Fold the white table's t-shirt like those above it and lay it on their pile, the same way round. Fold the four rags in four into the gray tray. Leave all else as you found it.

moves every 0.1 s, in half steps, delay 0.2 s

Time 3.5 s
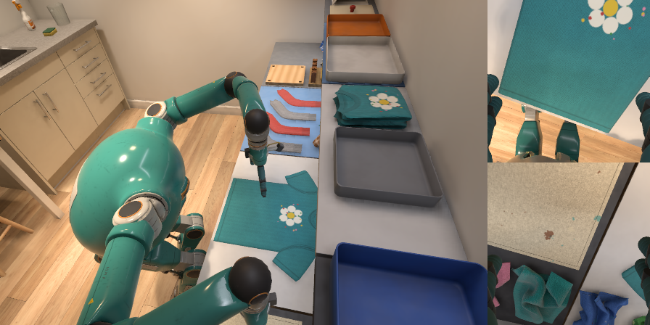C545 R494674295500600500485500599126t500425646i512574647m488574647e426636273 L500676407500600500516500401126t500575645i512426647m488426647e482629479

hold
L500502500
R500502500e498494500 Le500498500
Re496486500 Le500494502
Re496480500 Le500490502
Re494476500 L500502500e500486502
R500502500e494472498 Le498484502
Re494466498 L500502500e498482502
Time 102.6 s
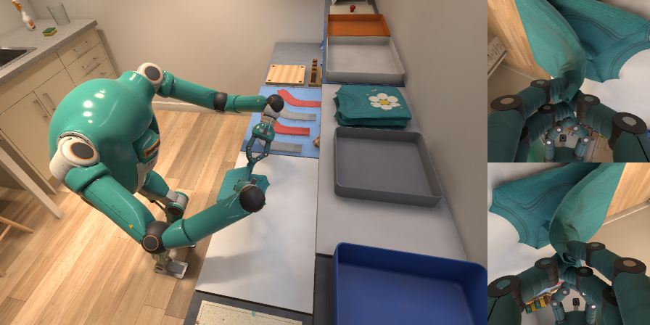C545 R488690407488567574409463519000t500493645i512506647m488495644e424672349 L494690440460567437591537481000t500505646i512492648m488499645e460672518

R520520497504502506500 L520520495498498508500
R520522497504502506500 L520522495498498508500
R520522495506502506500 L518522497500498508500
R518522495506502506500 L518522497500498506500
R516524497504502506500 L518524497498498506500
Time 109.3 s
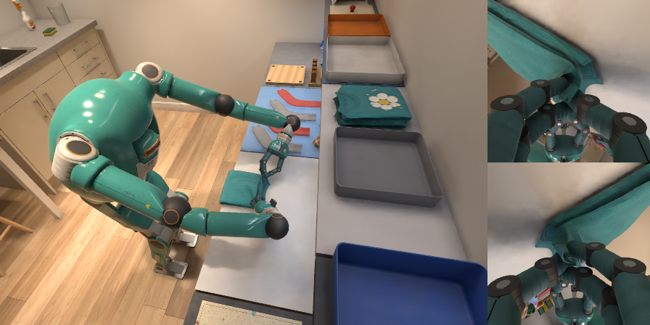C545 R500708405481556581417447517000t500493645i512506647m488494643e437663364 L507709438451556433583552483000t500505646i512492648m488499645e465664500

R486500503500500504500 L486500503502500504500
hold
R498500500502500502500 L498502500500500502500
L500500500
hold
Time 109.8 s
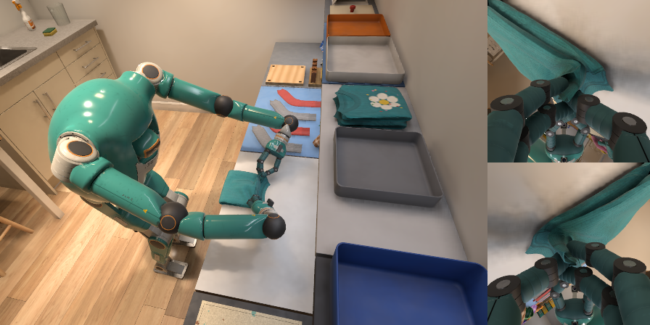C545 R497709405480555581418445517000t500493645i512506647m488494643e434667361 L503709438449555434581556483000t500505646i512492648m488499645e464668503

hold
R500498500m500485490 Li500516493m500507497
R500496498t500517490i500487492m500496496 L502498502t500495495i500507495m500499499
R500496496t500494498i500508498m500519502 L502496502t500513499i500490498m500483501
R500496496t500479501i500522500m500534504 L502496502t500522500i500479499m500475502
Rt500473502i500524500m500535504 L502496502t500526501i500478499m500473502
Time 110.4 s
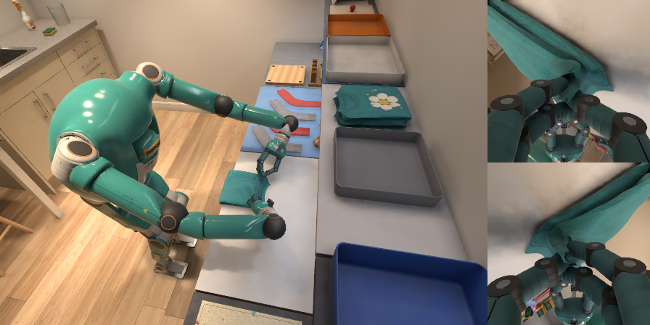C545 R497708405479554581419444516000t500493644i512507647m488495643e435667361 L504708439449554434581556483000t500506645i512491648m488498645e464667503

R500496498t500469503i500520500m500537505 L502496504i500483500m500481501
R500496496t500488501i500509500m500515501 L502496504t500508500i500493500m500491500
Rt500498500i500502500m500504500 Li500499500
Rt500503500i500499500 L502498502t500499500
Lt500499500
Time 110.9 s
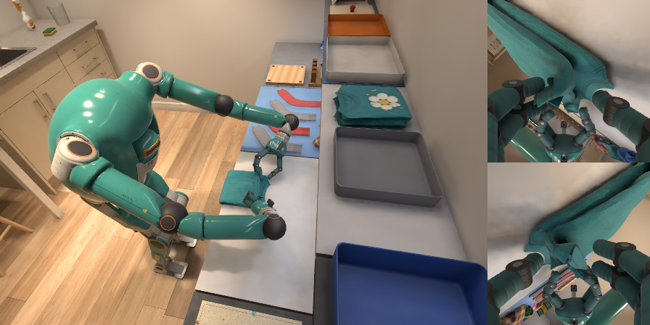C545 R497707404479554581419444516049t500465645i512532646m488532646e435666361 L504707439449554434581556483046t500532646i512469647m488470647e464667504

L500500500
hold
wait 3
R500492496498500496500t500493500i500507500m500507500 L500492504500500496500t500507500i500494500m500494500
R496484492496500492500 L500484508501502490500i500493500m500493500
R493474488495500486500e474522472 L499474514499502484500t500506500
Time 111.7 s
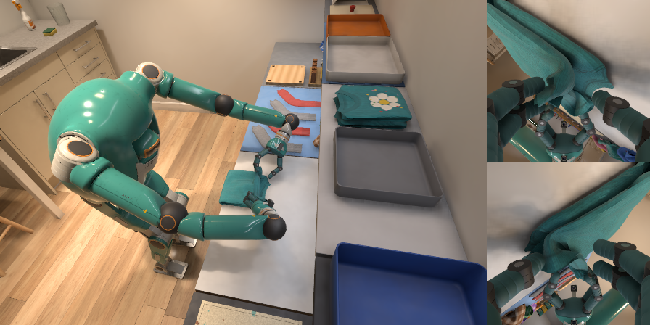C545 R497707404479554581419444516046t500468645i512531646m488531646e435666361 L504707439449554434581556483045t500532646i512469647m488469647e464667503

R489468485493498482500 L495468518497502480500
R485466485491498477500i500501500m500501500 L493468520497500478500e483524549
R483470487491498475500 L489470519499500476500e481524547
R480478493491498475500 L485476515499502474500
R478484497492498473500 L483482511498502472500
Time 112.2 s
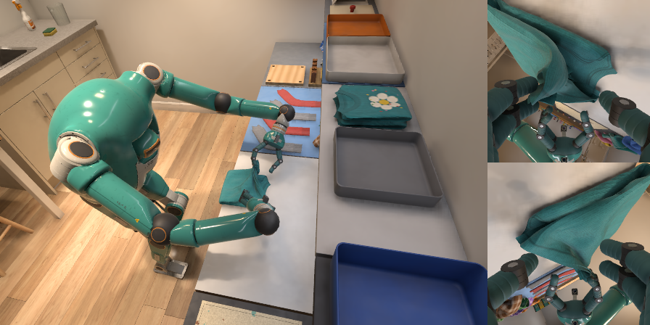C545 R495700401487561578411457519059t500461645i512538646m488538646e428671353 L504701443457561434589543482058t500538646i512463647m488463647e462671514

R476488499492500473500 L477488511498500472500
R474488499492500473500 L475488511498500472500
R470490502491500475500 L473490510497500474500
R468492502491500475500 L469492510497502474500
R466492504491498475500 L465492510497502474500
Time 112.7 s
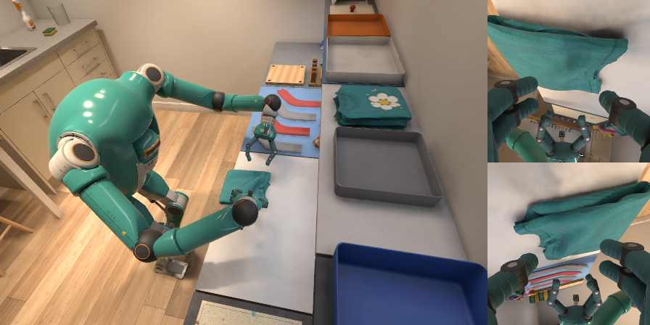C545 R489696400503569572404482521059t500461645i512538646m488538646e417677344 L499696447474570433597518481059t500538646i512463647m488463647e455676526

R462492504490498473500 L463492512498500472500
R460494506492500473500 L461494510498500472500
R457496508491500475500 L457496510497500474500
R457498508491498477500e453520489 L457498510497502476500
R463498508493498480500 L463498510497502478500e462518526
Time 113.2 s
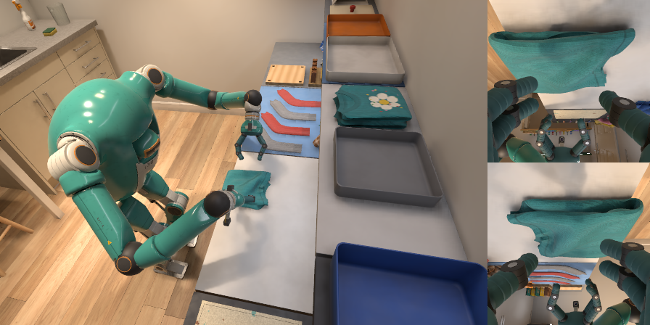C545 R480694400520572566403508521059t500461645i512538646m488538646e404682337 L490694449492573432598492481059t500538646i512463647m488463647e446681538

R472500506495500484500 L472500506499500484500
R480502503497500490500 L480502503499500490500
R490500501 L490500501
hold
R500500502500500500500
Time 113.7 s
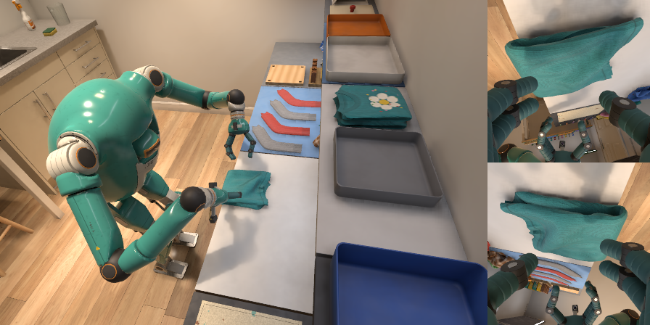C545 R471693402532572562405526520059t500461645i512538646m488538646e394686334 L481693451505572431595474480059t500538646i512463647m488463647e438685545

hold
R500500500
hold
hold
hold
R502500498
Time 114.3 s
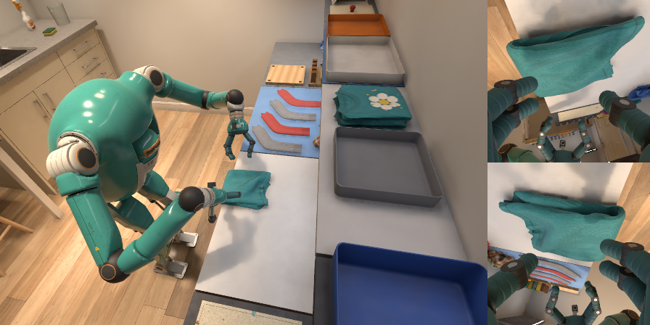C545 R471693402532572562405526520059t500461645i512538646m488538646e393686334 L481693451505572430595474480059t500538646i512463647m488463647e437685545

hold
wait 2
R506500504 L504500494
R512502509498500498500 L509502488502500498500
R521504515 L515502481502500496500
R527506518496500498500 L517504477502498496500
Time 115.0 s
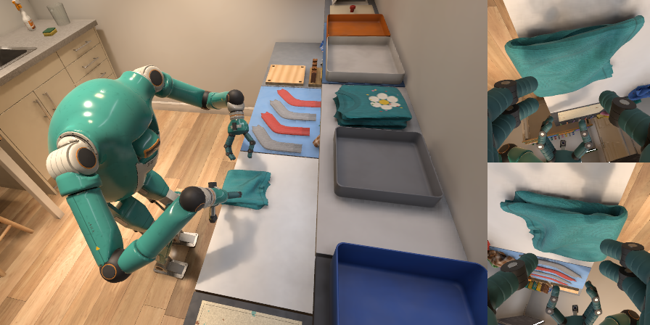C545 R472693403533572561406526520059t500461645i512538646m488538646e395686335 L482694450505572431594474480059t500538646i512463647m488463647e438685544

R531506520496502496500 L519508475502498496500
R531510520496502496500 L520510473502498494500
R527514520496502496500 L518514473502500494500
R523514517494502496500 L515514477502500494500
R521516515 L513516481502498496500
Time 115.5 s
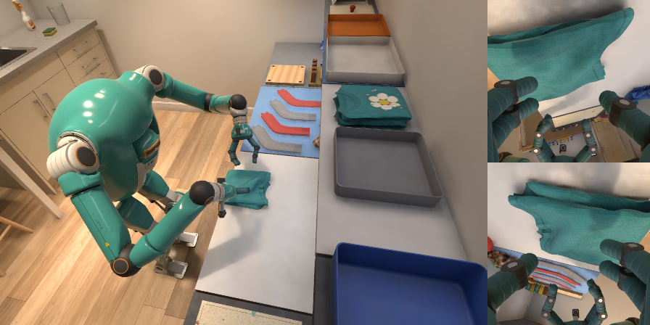C545 R480696408536573559407530520059t500461645i512538646m488538646e401686339 L487696443509573432593470480059t500538646i512463647m488463647e442685538

R517518513496500496500 L511518483502498494500
R512520509496500496500 L507520486502498494500
R508520508496502496500 L502520492502498496500
R502522506 L500522494
R500526504498500500500 L500526496500500498500
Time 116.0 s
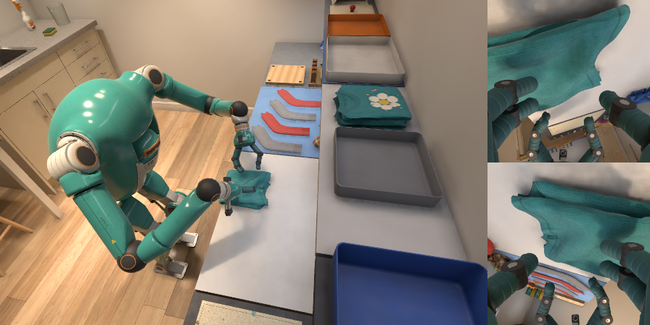C545 R484700411538574556408534519059t500461645i512538646m488538646e403687342 L490700439513574434592466481059t500538646i512463647m488463647e443686535

R500528502 L498528498
R500526502 L498526500
R498522500 L498522500
R496514500 L498516500
R498508500
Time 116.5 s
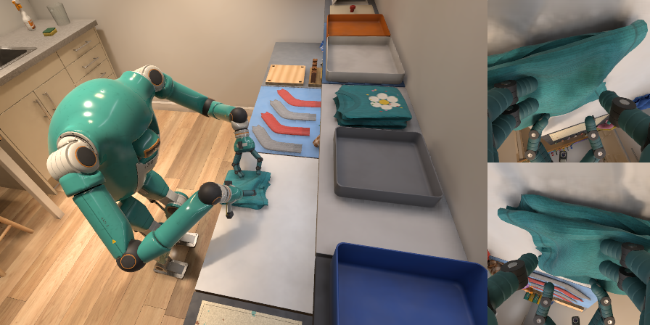C545 R484707412539574555408534519059t500461645i512538646m488538646e401690344 L489707439514574434592465481059t500538646i512463647m488463647e440689534

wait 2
Li500499500
hold
R496500502i500502501 L496500502
R492500502 L492500502
R486502503 L488500503
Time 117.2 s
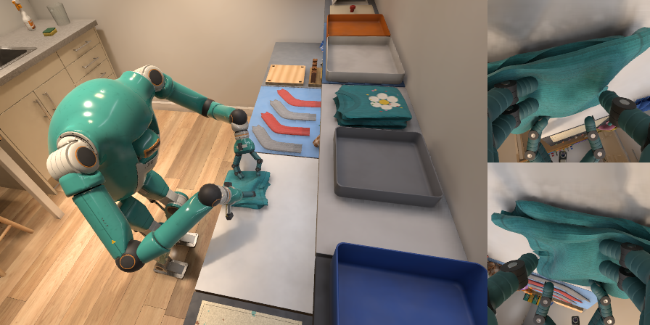C545 R484708412539574555408534519058t500461645i512537646m488538646e400690344 L489709439514574434592465481059t500538646i512463647m488463647e440689534

R484502503 L486502503
R484502503i500503500 L486500503i500498500
R482502503i500504500 L484500503
R482502503 L484500503
R484500505i500505501 L484500503
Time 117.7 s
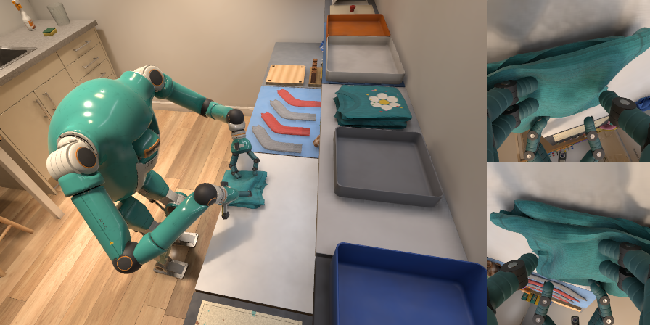C545 R480708413539574555408534519058t500461645i512536647m488538646e398691343 L485709439514574434592465481059t500538646i512463647m488463647e438690536

R486500503 L488502503
R490502503 L492500502
R494502502i500504500 L496500500
hold
Ri500505500
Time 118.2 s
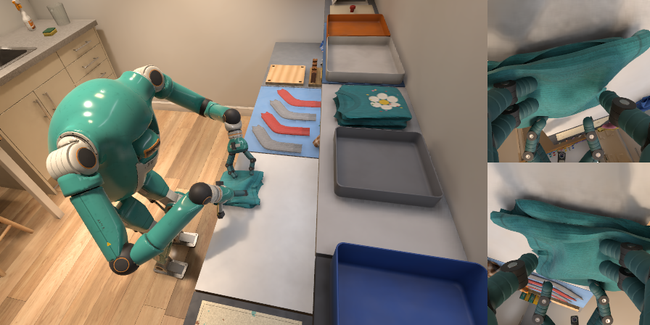C545 R476708414539574555408534519059t500461645i512537647m488538646e395692342 L482709440514574434592465481059t500538646i512462647m488463647e436691538

L500500500
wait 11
R498494498500500498500 L498494504
R496486494500500496500 L498484508498500498500
R493474490500500494500 L495474514498500494500
R489468487500500492500 L491468518496502492500i500501500
R483472485501498490500i500498500 L489472523495502490500i500501500
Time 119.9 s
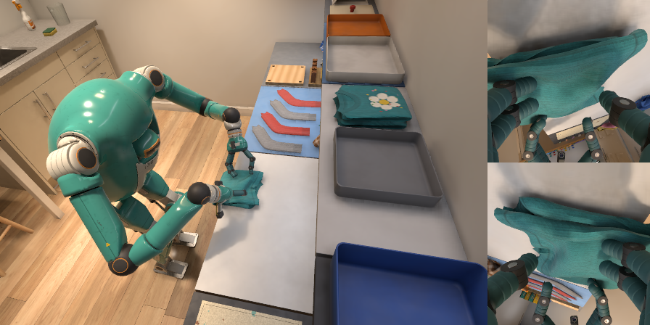C545 R475707413540574555408535519060t500461645i512540647m488538646e395692341 L482707441515574434592465481059t500538646i512462647m488463647e436690539

R479482483499498486500i500497500 L485482525495502488500
R473492480499498480500 L480492529493502482500
R465498480499496474500i500498500 L474498533491502477500
R457502482500496472500 L470502536489504475500
R455502481500496472500 L466502536490504473500
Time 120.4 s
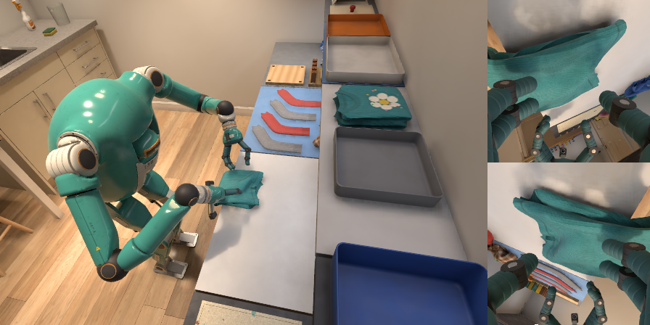C545 R471701408548569555413546518060t500461645i512539647m488538646e387691337 L478701447522568430587454482059t500538646i512462647m488463647e430689547

R455502483500496472500 L466502532490504473500
R457502485497496474500 L466502528489504475500
R463502490497496474500 L471502524489502475500
R468504496498496472500 L473502518492502473500
R472508498498498472500 L475508513492502473500
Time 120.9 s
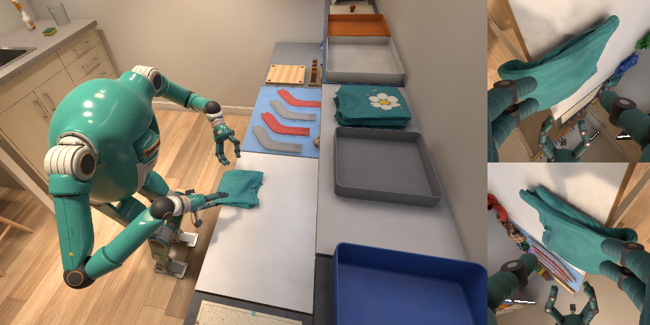C545 R459701404562555556427567515059t500461645i512538647m488538646e362692333 L470701456534555423572433484059t500538646i512462647m488463647e409690559

R474512501497498474500 L477514509494502474500
R476520503496498474500 L479520509494500474500
R478526503496498472500 L480524507494500474500
R480530503496498472500 L482530507494502472500
R482532501496500474500 L484532505494502472500
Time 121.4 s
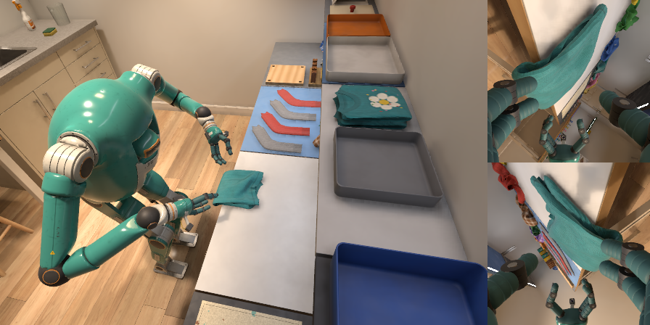C545 R452703403573539556447584511059t500461645i512538647m488538646e344691335 L464703460545539419553416489059t500538646i512462647m488463647e391689564

R486534501494500474500 L486534505494500474500
R488534501494498472500 L490532503494500474500
R494532502496500472500 L494532500494500474500
R500530504496500474500 L498530496494500474500
R503526510495500476500 L499526490495498476500
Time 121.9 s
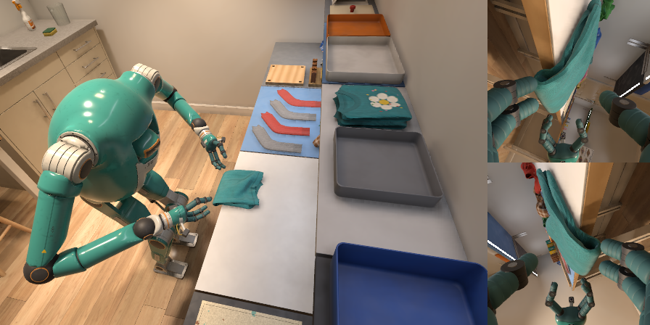C545 R447711404580522555470595506059t500461645i512538647m488538646e336687335 L459711461552522417530405494059t500538646i512462647m488463647e385685568

R505522514495502478500 L499522484497498478500
R505516512497502484500 L499518484497498484500
R505512510499502490500 L501512488497498490500
R504506506498500496500 L502506494498500494500
L500502498
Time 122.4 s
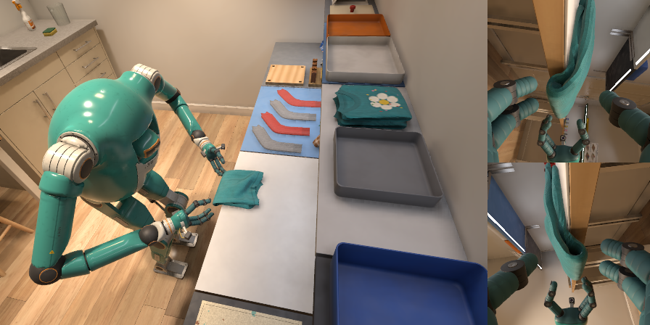C545 R448718406584507554491600502059t500461645i512538647m488538646e339690336 L459718458556507417509400498059t500538646i512462647m488463647e388688565

hold
hold
R502500502 L502500496
R506502504 L502500492
R510502509500502500500 L505500488500498500500
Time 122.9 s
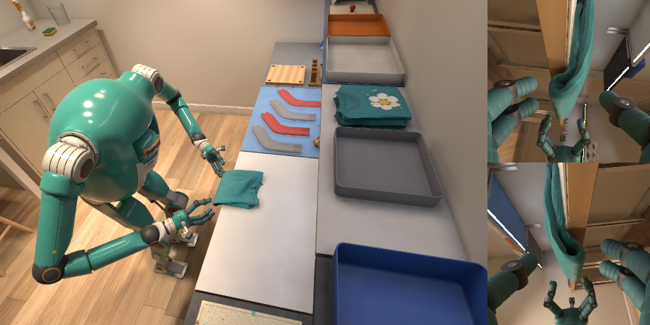C545 R449718407584505554493600501059t500461645i512538647m488538646e340691336 L459718457556505417506400499059t500538646i512462647m488463647e389689564

R511500513 L505500484
R513500517500502500500 L505500480500498502500
R517500519500502500500 L507500476500498500500
R517502519500502500500 L507502476500498500500
R515502517500502500500 L507502476500498500500
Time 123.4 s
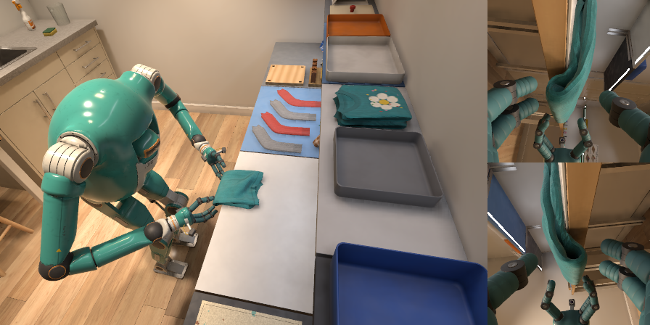C545 R452718410585505553493600501059t500461645i512538647m488538646e341694340 L460718453557505418507400499059t500538646i512462647m488463647e388692561

R513500517500502500500 L507500478500498500500
R513500515500502500500 L505498480500498500500
R511500511500502500500 L505500486502498500500
R506500508 L502500492
R502500504 L500500496
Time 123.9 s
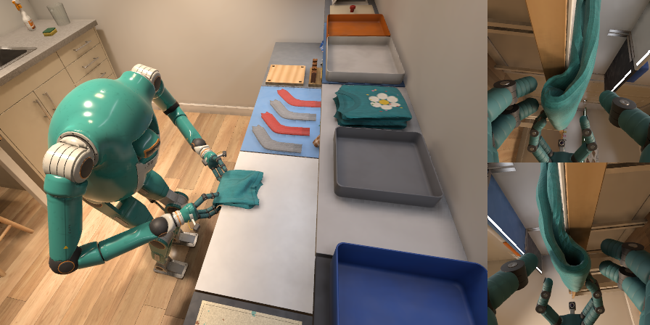C545 R456719415586505551493600501059t500461645i512538647m488538646e342700348 L462719447559505419506400499059t500538646i512462647m488463647e386699553

hold
R500500500
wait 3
R500498500t500505500i500495500m500495500 Lt500495500i500505500m500505500
R500496500 L500496500
R500496500t500505500i500495500m500495500 Lt500495500i500505500m500505500
R500496500t500505500i500495500m500495500 L500496500t500495500i500505500m500505500
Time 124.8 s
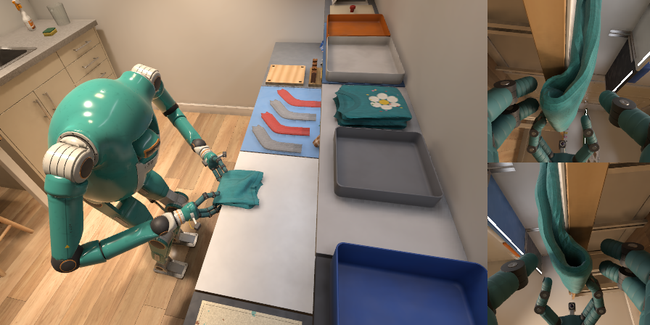C545 R456718415586505551493600501058t500462645i512538647m488537646e342700349 L462719446559505419507400498057t500538646i512463647m488463647e385699552

R500496500t500505500i500494500m500495500 L500494500t500495500i500505500m500505500
R500496500t500505500i500494500m500495500 Lt500495500i500505500m500505500
R500496500t500505500i500494500m500495500 L500498500t500494500i500505500m500505500
Rt500505500i500494500m500495500 Lt500494500i500505500m500505500
Rt500505500i500494500m500495500 Lt500494500i500505500m500505500
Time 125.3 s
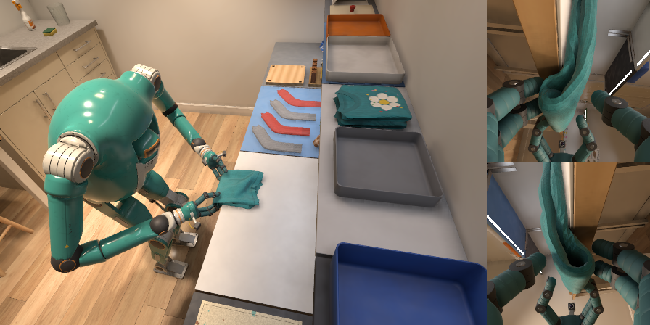C545 R456717415586505551493600501042t500470646i512529647m488529647e342700349 L462717446559505419506400498042t500530646i512470647m488471647e385699552

Rt500505500i500494500m500495500 Lt500494500i500505500m500505500
Rt500505500i500494500m500495500 Lt500494500i500505500m500505500
Rt500505500i500494500m500495500 Lt500494500i500505500m500505500
Rt500505500i500494500m500495500 Lt500494500i500505500m500505500
Rt500505500i500494500m500495500 Lt500494500i500505500m500505500
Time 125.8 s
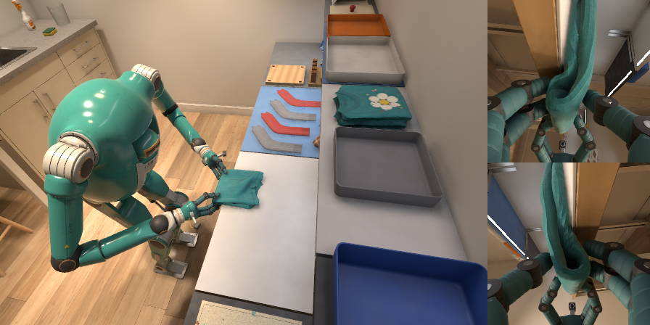C545 R456717415586505551493600501026t500478645i512521647m488522647e342700349 L462717446559505419506400498026t500521646i512478647m488478647e385699552

Rt500505500i500494500m500495500 Lt500494500i500505500m500505500
Rt500505500i500494500m500495500 Lt500494500i500505500m500506500
Rt500505500i500494499m500495500 Lt500494500i500506500m500506500
Rt500506500i500493500m500494500 Lt500493500i500506500m500506500
Rt500506500i500493500m500494500 Lt500493499i500506499m500506499
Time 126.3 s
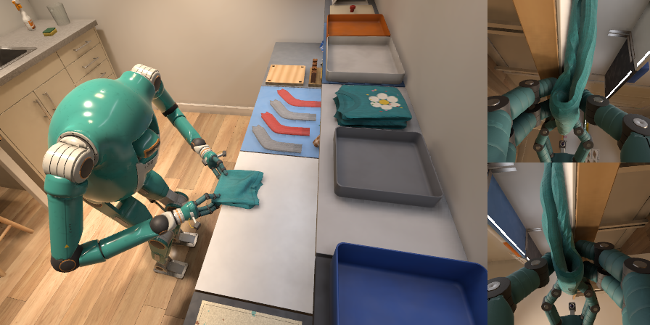C545 R456717415586505551493600501012t500484646i512512647m488516647e342700349 L462717446559505419507400498010t500512646i512485647m488485647e385699552

Rt500507499i500493499m500494499 Lt500492499i500507499m500507499
Rt500503499i500492499m500493499 Lt500497498i500507499m500508499
Ri500491498m500493499 Lt500497498i500507499m500503499
Ri500496498m500493499 Lt500488495i500507497m500508497
Rm500492499 Lt500476489i500515493m500516493
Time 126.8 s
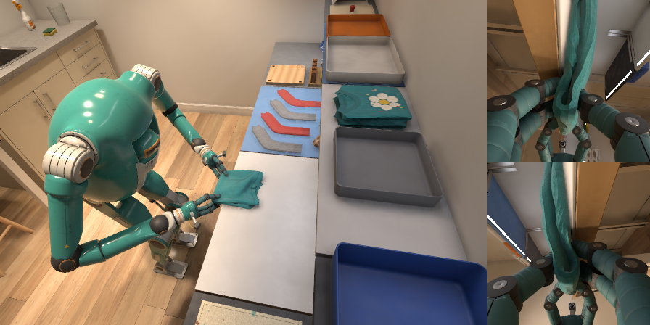C545 R456717415586505551493600501005t500487647i512508648m488511648e342700349 L462717446559505419506400498005t500510648i512488648m488488648e385699552

Rm500492499 Lt500467481i500523488m500524488
Rm500492498 Lt500466478i500526486m500526486
Rt500516493i500487494m500489494
Rt500527486i500479489m500481489
Rt500534479i500472485m500475485
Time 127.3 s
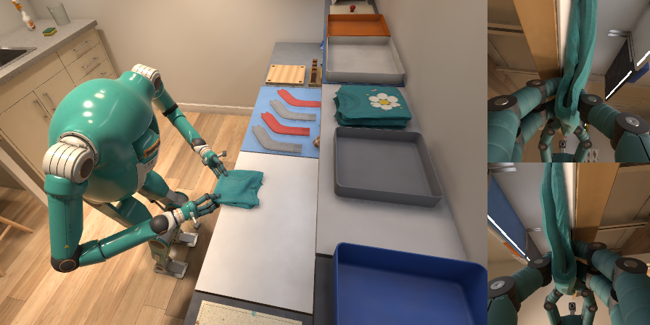C545 R456717415586505551493600501004t500486647i512507648m488507648e342700349 L462717446559505419507400498003t500509647i512489647m488489648e385699552

Ri500473485
Rt500533480
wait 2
R498498500500500502500 L498496500500500502500
R498494500500500506500 L498492500500500506500
R500488500501500510500 L500488500501500510500
R500482502503500514500e480510533 L500482500503500516500
R498478502505502518500e475514547 L500478500505500520500
R498474502505500522500e481516549 L498474500505500522500
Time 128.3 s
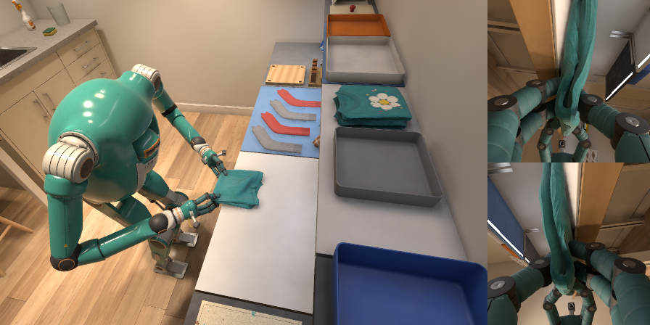C545 R456716415586509551489599502002t500487646i512506647m488507648e340701350 L462716446558508419511401498003t500509647i512489647m488489648e383699552

R500474498505500524500e491516544 L498474500505500522500
R500476498507500524500 L500476500505500524500
R500478500507500524500 L502478500505502524500
R502478500505498524500 L502478500505502524500
R502478500505498524500 L500478502505502524500
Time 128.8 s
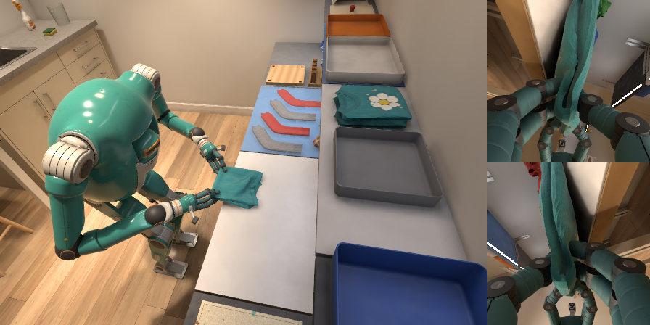C545 R456710415582523552469595507002t500487646i512506647m488507648e337705362 L462710446555523420531405494003t500508647i512489648m488489648e375703544

R500480498507500524500 L500478500503500524500
R500480498507500524500 L500480500503500524500
R502478500505498524500 L502480500505502524500
R502478500505498524500 L502478500505502524500
R502478498507498524500 L502478500505502524500
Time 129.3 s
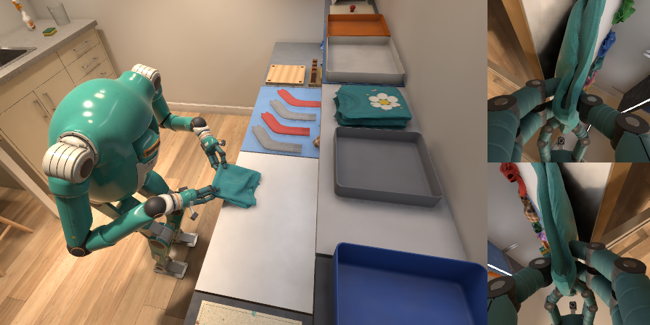C545 R456704415574540555447584511002t500487646i512506647m488507648e347708365 L462704447546539420553416490002t500508646i512488648m488488648e383707538

R502476500507500522500 L500478498505502524500
R502476500505500522500 L500478500505502524500
R500478500505500524500 L500476500505500524500
R500476498505500524500 L500474500505500524500
R500474500505500524500 L498476500505500524500
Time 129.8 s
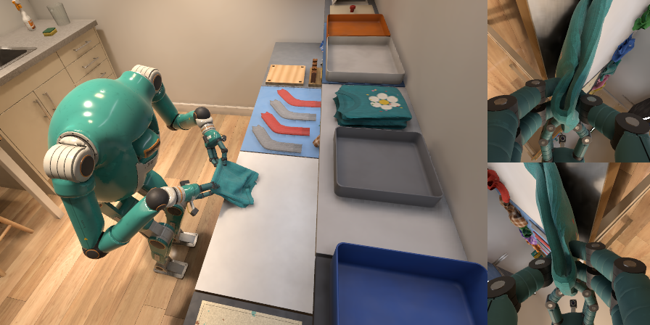C545 R456698415564550558431571515002t500487646i512506647m488507648e358709364 L462699446536551422569429486002t500508646i512488648m488488648e394708535

R498474500505500524500 L498476500505500524500
R498476500505500524500 L498474500505500524500
R496476500505500524500 L498474500507500524500
R496474500505500524500t500532481 L496474502507500524500
R496474502505500524500e557482487 L496474502505502524500
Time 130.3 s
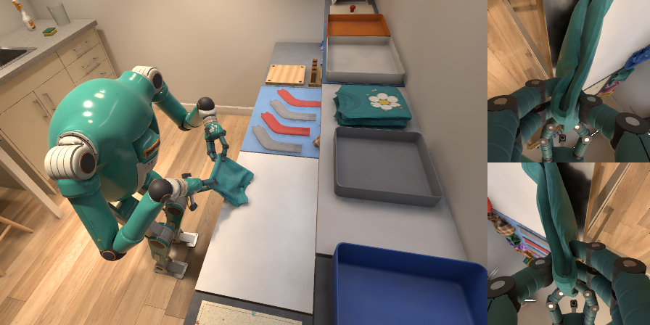C545 R455692416551561560417553517002t500487646i512506647m488507648e374708361 L461692446523561424583447483002t500507646i512488648m488488648e410706531

R496472502505500524500e556474473 L494474502505502524500i500526486e554478495
R496472500507500524500e552468461 L494474500505500524500e560470509
R494472502507500524500e548466459 L494472502505500524500e559464517
R492470502505500524500e546462461 L492470502505500524500e557460519
R488470503505500524500e540462462 L488470503505500524500e551458519
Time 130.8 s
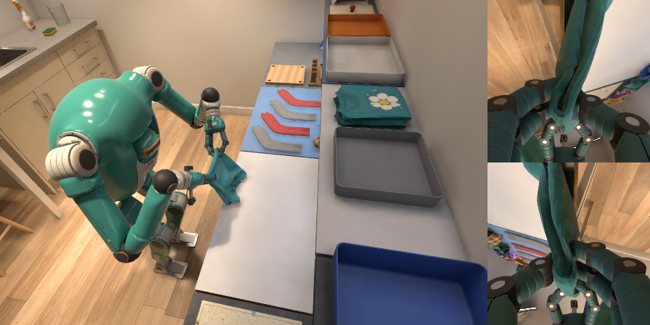C545 R453684416535569564406530519002t500487646i512507647m488507648e392700353 L459684447507569428593470480002t500507646i512488648m488488648e429699530

R486470503505500524500e536460464 L486470503505500524500t500469480e549458521
R486470503505500522500e530462464 L484470503505500522500e543458520
R486472503505500520500e526460465 L484472503503500520500e537458522
R488478503505500516500e518468471 L488478503503500518500e527468518
R490484503503500512500e511476477 L492484502501502512500
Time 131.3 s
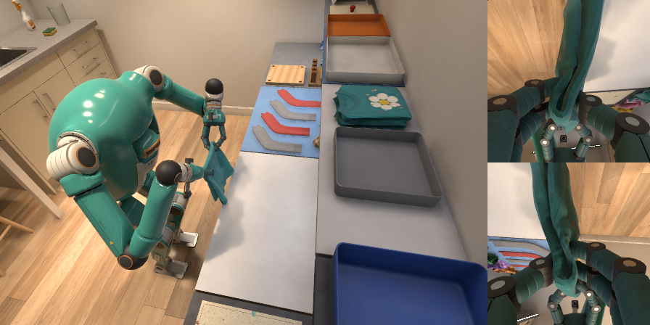C545 R450677417521572566403510520002t500487646i512507648m488507648e400692346 L456677448493572431597490480002t500507646i512488648m488488648e439689535

R494490502502500508500e505484486 L494490500502502508500
Re500494494
hold
hold
hold
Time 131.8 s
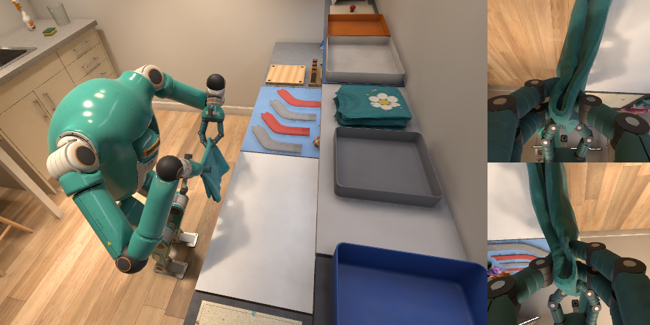C545 R447673417514572568402500520002t500488646i512507648m488507648e403686341 L454673448486572432598500479002t500507646i512487648m488488648e443684536

hold
hold
hold
hold
hold
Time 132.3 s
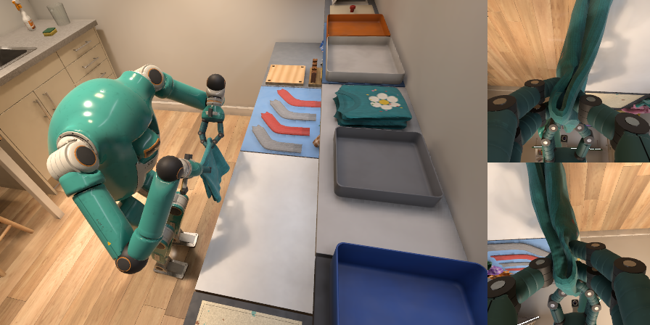C545 R447673417514572568402500520002t500488646i512507648m488507648e403686341 L454673448485572432598500479002t500507646i512487648m488488648e443685536

hold
hold
hold
hold
hold
